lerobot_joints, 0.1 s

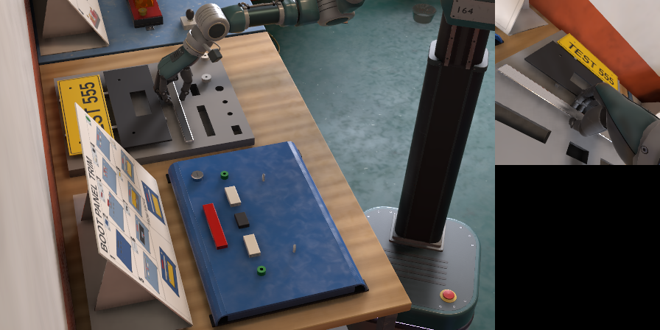R joints -34 26 64 90 38 -58 7, 147 -680 41, 0 1 -100, 51 -86 -1, 18, tips 15 33 124, 24 66 126, 6 66 125, -10 42 58, -22 41 53. Torso joints 760. Base. Camera 1623 -112 1271, -71 -18 -68, -26 97 1
{"j1.pos": -34.1, "j2.pos": 26.0, "j3.pos": 63.5, "j4.pos": 90.4, "j5.pos": 37.9, "j6.pos": -58.0, "j7.pos": 6.7, "grip.pos": 19, "thumb_x.pos": 15.2, "thumb_y.pos": 32.8, "thumb_z.pos": 124.3, "index_x.pos": 23.9, "index_y.pos": 66.1, "index_z.pos": 125.5, "middle_x.pos": 6.1, "middle_y.pos": 66.3, "middle_z.pos": 125.4, "ring_x.pos": -10.2, "ring_y.pos": 41.8, "ring_z.pos": 57.5, "little_x.pos": -21.7, "little_y.pos": 41.1, "little_z.pos": 52.8, "t1.pos": 759.7, "forward.pos": 0.0, "left.pos": 0.0, "turn_left.pos": 0.0}

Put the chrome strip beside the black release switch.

{"j1.pos": -34.9, "j2.pos": 26.6, "j3.pos": 64.7, "j4.pos": 92.4, "j5.pos": 38.4, "j6.pos": -60.0, "j7.pos": 7.5, "grip.pos": 4, "thumb_x.pos": 15.4, "thumb_y.pos": 39.9, "thumb_z.pos": 122.4, "index_x.pos": 23.3, "index_y.pos": 61.8, "index_z.pos": 124.6, "middle_x.pos": 6.0, "middle_y.pos": 63.6, "middle_z.pos": 124.6, "ring_x.pos": -10.5, "ring_y.pos": 42.0, "ring_z.pos": 56.9, "little_x.pos": -21.1, "little_y.pos": 40.4, "little_z.pos": 53.3, "t1.pos": 759.9, "forward.pos": -0.1, "left.pos": 0.1, "turn_left.pos": 0.0}
